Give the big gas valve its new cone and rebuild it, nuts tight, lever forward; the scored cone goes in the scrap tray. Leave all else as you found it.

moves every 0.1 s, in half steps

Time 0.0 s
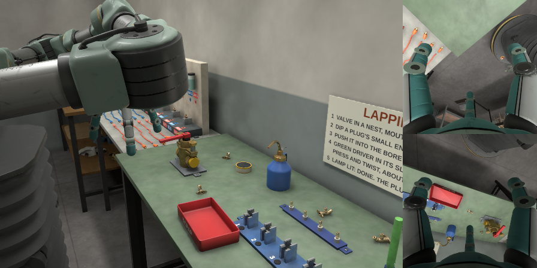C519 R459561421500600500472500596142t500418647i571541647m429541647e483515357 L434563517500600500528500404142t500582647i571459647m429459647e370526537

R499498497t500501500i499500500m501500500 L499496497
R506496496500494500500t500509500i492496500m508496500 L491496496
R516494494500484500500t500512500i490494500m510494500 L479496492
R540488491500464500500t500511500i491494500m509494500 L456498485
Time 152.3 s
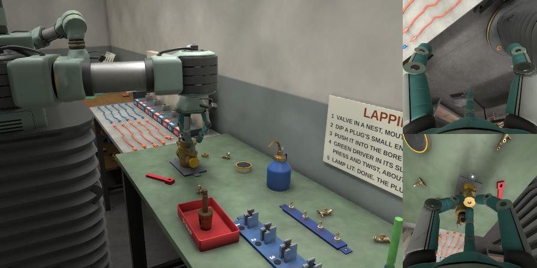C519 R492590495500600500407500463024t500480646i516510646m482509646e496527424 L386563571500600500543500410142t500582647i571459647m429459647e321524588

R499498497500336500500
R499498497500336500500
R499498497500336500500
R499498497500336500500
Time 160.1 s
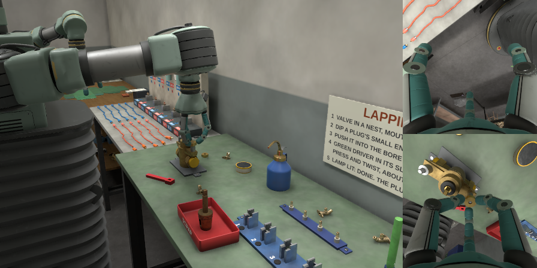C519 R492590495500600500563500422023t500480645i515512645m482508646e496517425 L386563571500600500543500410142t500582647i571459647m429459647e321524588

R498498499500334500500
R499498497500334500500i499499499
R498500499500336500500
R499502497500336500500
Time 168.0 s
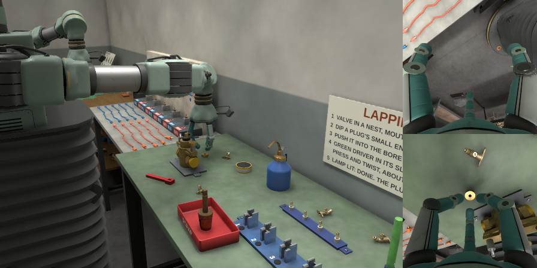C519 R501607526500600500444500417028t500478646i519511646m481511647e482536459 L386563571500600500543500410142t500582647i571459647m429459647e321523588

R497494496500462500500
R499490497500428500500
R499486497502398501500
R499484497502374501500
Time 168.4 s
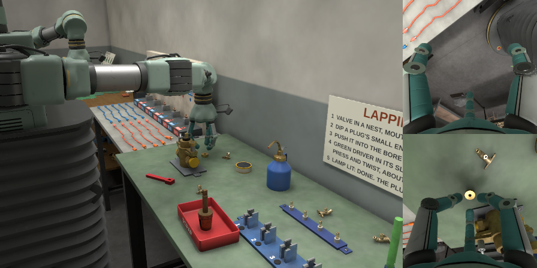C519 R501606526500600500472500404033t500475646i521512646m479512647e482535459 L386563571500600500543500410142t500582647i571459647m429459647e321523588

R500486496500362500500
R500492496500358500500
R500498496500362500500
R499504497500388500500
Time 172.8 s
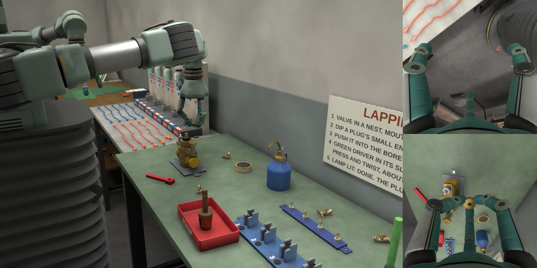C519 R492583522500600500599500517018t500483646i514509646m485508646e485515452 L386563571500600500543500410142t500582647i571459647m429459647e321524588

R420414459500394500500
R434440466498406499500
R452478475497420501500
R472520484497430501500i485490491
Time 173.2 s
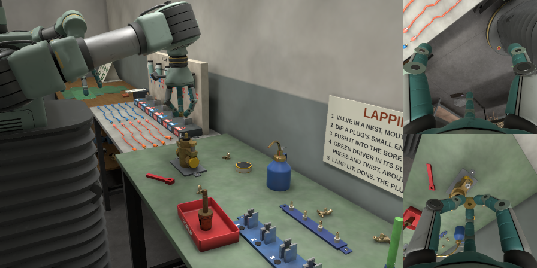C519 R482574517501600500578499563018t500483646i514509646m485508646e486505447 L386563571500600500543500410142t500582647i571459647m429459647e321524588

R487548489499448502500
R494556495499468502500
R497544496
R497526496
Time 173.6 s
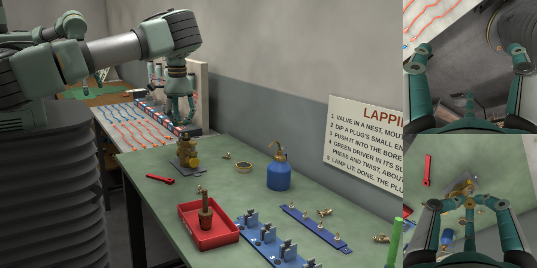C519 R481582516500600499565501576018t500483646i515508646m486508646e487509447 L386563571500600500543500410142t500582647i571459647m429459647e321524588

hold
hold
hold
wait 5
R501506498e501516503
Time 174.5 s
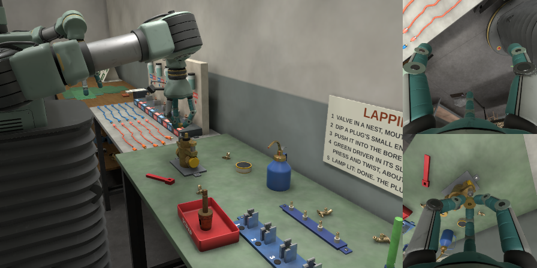C519 R481584516500600499565501576018t500483646i515508646m486508646e487510447 L386563571500600500543500410142t500582647i571459647m429459647e321524588

R500516500
R500524500
R498528499
R498524499
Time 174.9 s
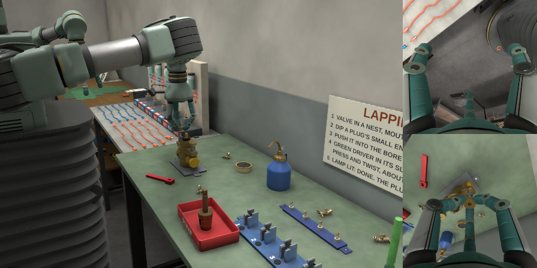C519 R481587516500600499565501576018t500483646i515508646m486508646e487513448 L386563571500600500543500410142t500582647i571459647m429459647e321524588

R499518497
R499510497
hold
hold
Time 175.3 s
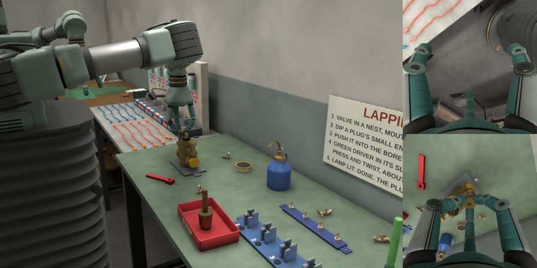C519 R481589517500600499565501576018t500483646i515508646m486508646e488515448 L386563571500600500543500410142t500582647i571459647m429459647e321524588

hold
hold
R499502497
R499508497501502498500
R499508497501522498500
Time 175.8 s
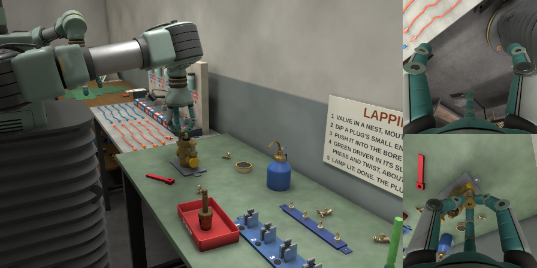C519 R481590516500600499566500576018t500483646i515508646m486508646e488516448 L386563571500600500543500410142t500582647i571459647m429459647e321524588

R498504499500550500500
R498500499502590501500
R498496499502624501500
R498498499503648499500
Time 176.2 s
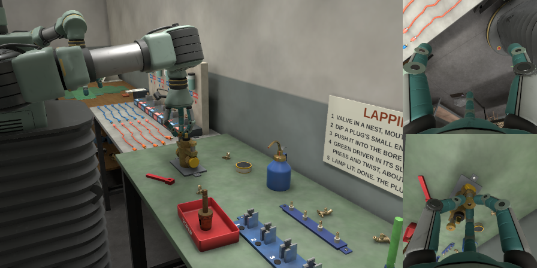C519 R481591516500600500588500547018t500482646i514508646m485508646e488517448 L386563571500600500543500410142t500582647i571459647m429459647e321524588

R498498499500660500500e503526499
R498498499500664500500
R498498499500666500500
R498496499501666498500e503534499
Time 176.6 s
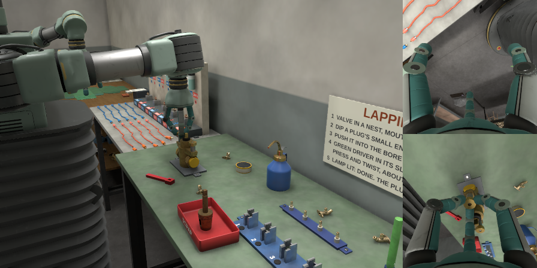C519 R481591516500600500593500464018t500483646i514508646m485508646e489521447 L386563571500600500543500410142t500582647i571459647m429459647e321524588

R498496499501666498500
R498498499501666498500
R498498499502666501500
R498498499503666499500
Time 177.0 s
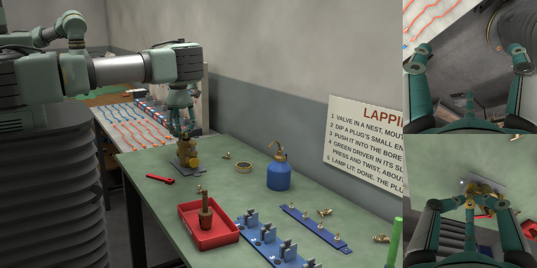C519 R481591516500600500520500402018t500483645i515509646m486509646e489526447 L386563571500600500543500410142t500582647i571459647m429459647e321524588

R498498499501666498500
R498498499500666500500e497538505
R498498499500666500500
R498498499500666500500
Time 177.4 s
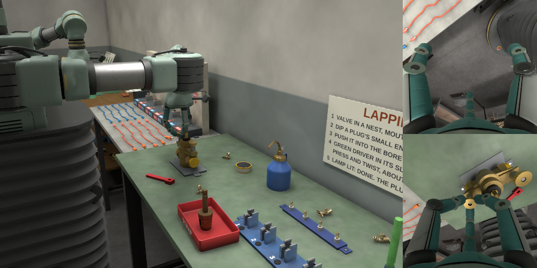C519 R481591516500600500437500422018t500483645i515508646m486509646e489531446 L386563571500600500543500410142t500582647i571459647m429459647e321524588

R498498499501666498500
R498498499501666498500e493544505
R498498499501666498500
R498498499500666500500
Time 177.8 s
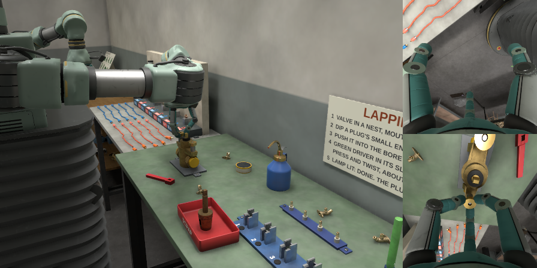C519 R481591516500600500400500500018t500483646i515508646m486509646e489537446 L386563571500600500543500410142t500582647i571459647m429459647e321524589

R498498499500666500500t500512495i483491490m515490491
R498498499500666500500e487546509
R498498499500664500500
R499498497500660500500
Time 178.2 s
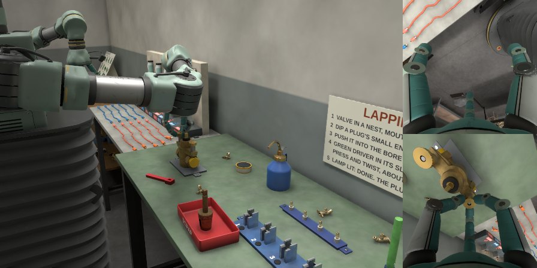C519 R481591517500600500436500577018t500482646i515508646m486508646e487544447 L386563571500600500543500410142t500582647i571459647m429459647e321524588

R499498497501654498500e489530508
R499498497501618498500
R499498497500572500500
hold
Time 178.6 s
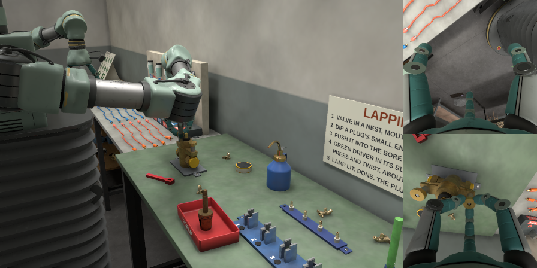C519 R481591517500600500489500599018t500482646i515508645m486508646e486548448 L386563571500600500543500410142t500582647i571459647m429459647e321524588

hold
hold
hold
R496496498501498498500t500511495i487492493m513492493
R496494498501492498500t500505498i494497497m506497497e503488499
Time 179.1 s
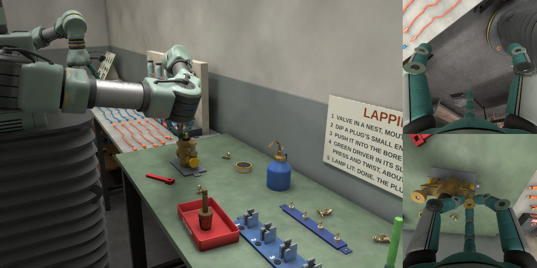C519 R481591517500600499494501600018t500482646i515508645m486508646e486548448 L386563571500600500543500410142t500582647i571459647m429459647e321524588

R499490497500472500500t500499500i501500500m500501500e507470499
R499488497502448501500t500498500i502501500m499501500e513450495
R499486497502410501500t500498500i502501500m499501500e516432494
R499486497502376501500
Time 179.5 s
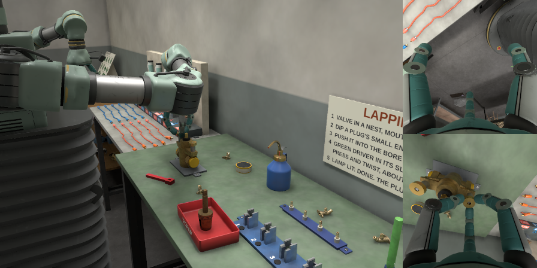C519 R481590517500600500471500596023t500479647i516509646m483509646e488542447 L386563572500600500543500410142t500582647i571459647m429459647e321524588

R499490497500352500500
R499494497500342500500
R499496497500338500500i501501500m498501500
R499496497500336500500t500499500i502501501m498502500
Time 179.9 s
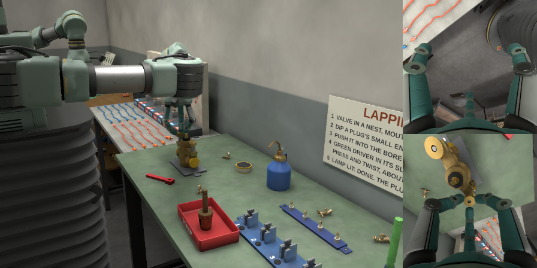C519 R481589517500600500411500545024t500479646i517510646m483509646e489533447 L386563571500600500543500410142t500582647i571459647m429459647e321524588

R499496497500336500500
R499498497500336500500
R499498497500336500500i501501500e498472504
R499498497500336500500
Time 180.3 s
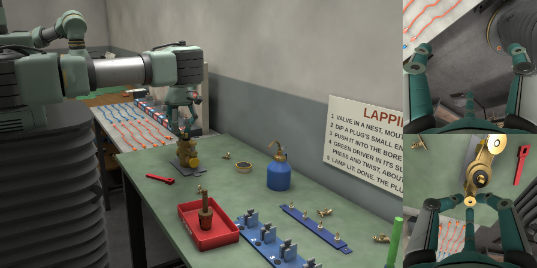C519 R481589517500600500404500470027t500478647i519510647m481511646e489527446 L386563571500600500543500410142t500582647i571459647m429459647e321524588

R499498497500336500500
R499496497500334500500
R499496497500334500500
R499496497500334500500
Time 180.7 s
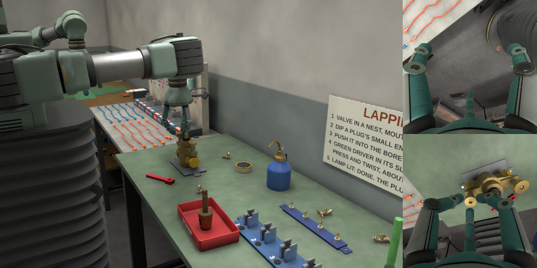C519 R481589517500600500473500404028t500478647i519511646m481511646e489522447 L386563571500600500543500410142t500582647i571459647m429459647e321524588

R499498497500336500500
R499498497500336500500
R499498497500336500500e495482506
R500498496500336500500
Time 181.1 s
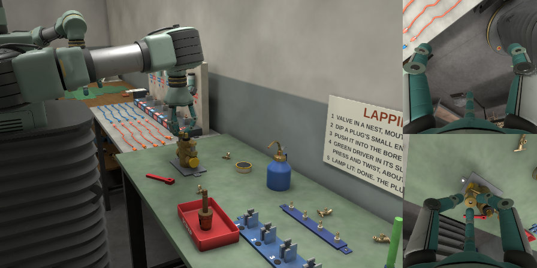C519 R481590517500600500557500418028t500478647i519511646m481511646e488517448 L386563571500600500543500410142t500582647i571459647m429459647e321524588

R499498497500334500500
R499498497500334500500
R499500497500334500500
R501502498500336500500
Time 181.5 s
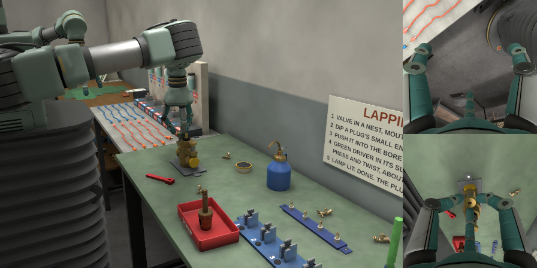C519 R481590517500600500600500491028t500478647i519511646m481511646e488514448 L386563571500600500543500410142t500582647i571459647m429459647e321524588

R499508497500336500500
R499510497500344500500
R499508497500384500500
R499504497500432500500
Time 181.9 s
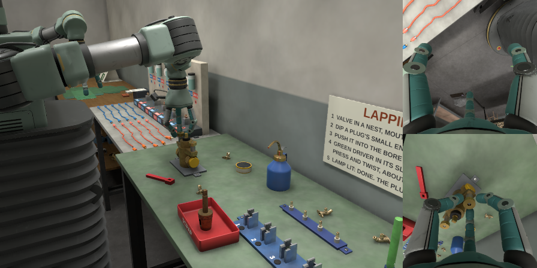C519 R481591517500600500574500567028t500478647i519511646m481511646e487513449 L386563571500600500543500410142t500582647i571459647m429459647e321524588

R499500497500470500500
hold
hold
hold
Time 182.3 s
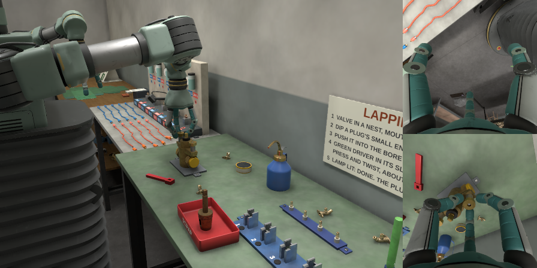C519 R481592517500600500565500576028t500478647i519511646m481511646e487513449 L386563571500600500543500410142t500582647i571459647m429459647e321524588

R499498497500502500500t500504500i497498500m503498500
R499498497500506500500t500505500i496498500m504498500
R499498497500522500500t500505500i496498500m504498500
R499498497500544500500t500499500i496498500m499500500e502514501
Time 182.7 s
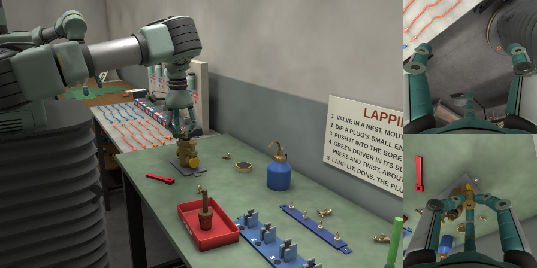C519 R481592517500600500569500573021t500481647i516509647m484510647e487513449 L386563571500600500543500410142t500582647i571459647m429459647e321524588

R499498497500584500500i496497500m499500500
R499498497500620500500t500504498i497498498m504497498
R499498497500648500500t500509496i492496495m510494495
R499498497500660500500t500513495i487493492m515491492
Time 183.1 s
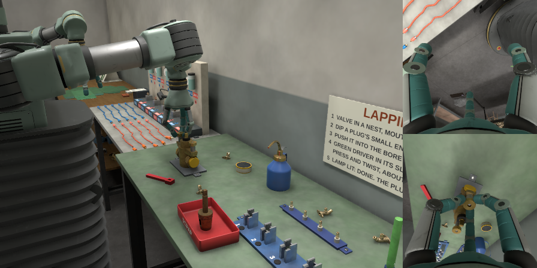C519 R481592517500600500595500530019t500482646i515507646m484510646e487515448 L386563572500600500543500410142t500582647i571459647m429459647e321524588

R499496497500664500500t500514494i483491490m517489490
R499496497501666498500t500515493i482490489m519488489
R499496497501666498500e504526495
R499496497501666498500
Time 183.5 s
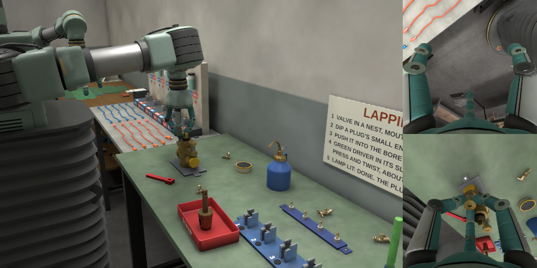C519 R481592517500600500577500437018t500483646i515507646m485510646e488518448 L386563571500600500543500410142t500582647i571459647m429459647e321524588

R497496496500666500500i481491489
R496496498500666500500
R496496498500666500500
R496496498501666498500
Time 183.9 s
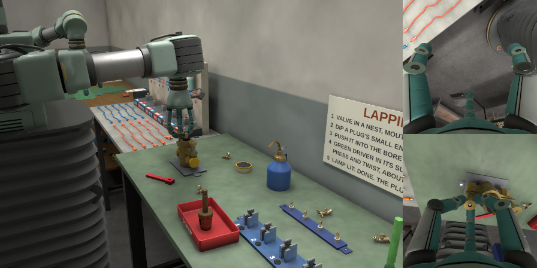C519 R481592516500600500500500400017t500484646i515507646m486510646e489522447 L386563571500600500543500410142t500582647i571459647m429459647e321524588

R496496498501666498500i482492490
R496496498501666498500e503536499
R496496498500666500500
R496496498502666501500i480491489
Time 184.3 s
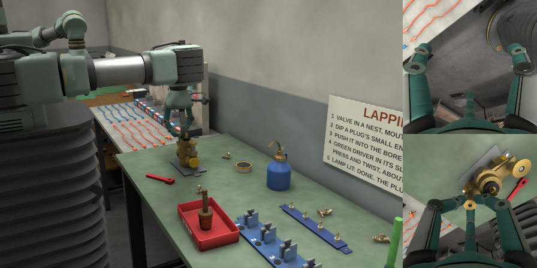C519 R481592516500600500430500429017t500484646i515507646m486510646e489527446 L386563571500600500543500410142t500582647i571459647m429459647e321524588

R497496501502668501500
R497496501500666500500
R497496501500666500500
R497496501500666500500
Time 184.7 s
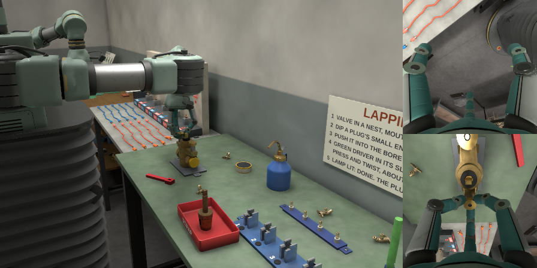C519 R481592516500600500402500521017t500483646i515507646m486510646e489532446 L386563571500600500543500410142t500582647i571459647m429459647e321524588

R497496501501666498500e493546505
R497496501501666498500
R497498501501666498500
R497496501501658498500
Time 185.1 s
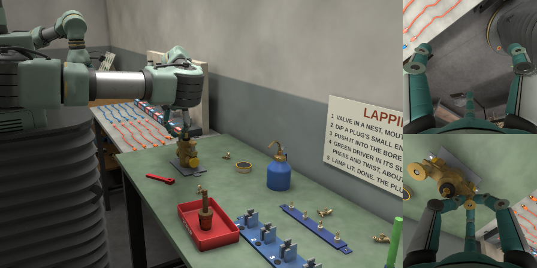C519 R481592516500600500455500589017t500483646i515507646m486510646e488539447 L386563571500600500543500410142t500582647i571459647m429459647e321524588

R498496499500618500500
hold
R500496500
hold
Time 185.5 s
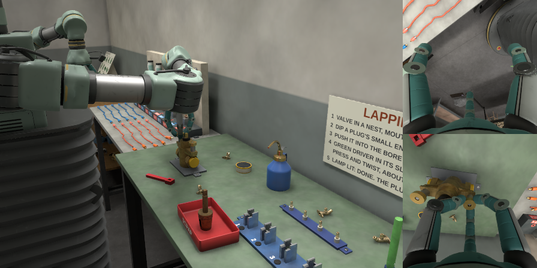C519 R481592516500600499493501600017t500483646i514507646m486509646e488542447 L386563572500600500543500410142t500582647i571459647m429459647e321524588

Rt501515493i481493489m517488490
hold
Rt501512495i485494493m513491493
Rt500504498i495498498m505497498
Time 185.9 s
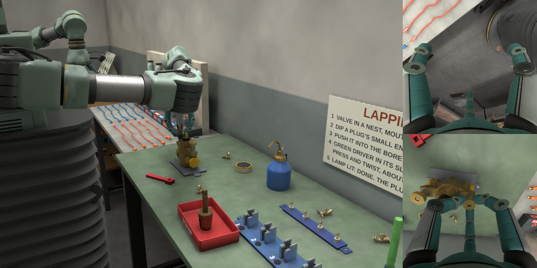C519 R481592516500600499494501600018t500482647i514507646m485509646e488542447 L386563571500600500543500410142t500582647i571459647m429459647e321524588

R500494500501492498500t500499500i501500500m500501500
R500490500501472498500t500498500i502501500m499501500
R499488497501446498500t500498500i502502500m498502500
R499486497500408500500t500499499
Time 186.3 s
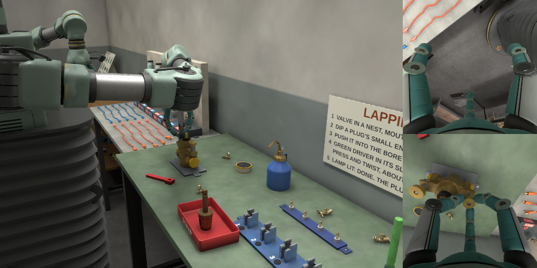C519 R481591517500600500483500599023t500479647i517508646m484510647e488541447 L386563572500600500543500410142t500582647i571459647m429459647e321524588

R499486497500374500500
R499490497499352502500
R499492497500342500500
R499496497499338502500i501501500
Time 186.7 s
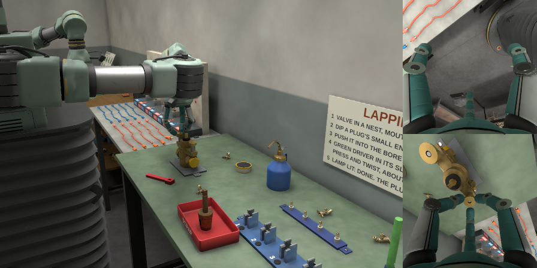C519 R481590517500600500416500555025t500479646i517509646m482511647e489534447 L386563571500600500543500410142t500582647i571459647m429459647e321524588

R499498497500336500500i502501500m499500500e501468503
R499498497500336500500t500499501
R499498497500336500500i501501500
R499496497500334500500m499500500
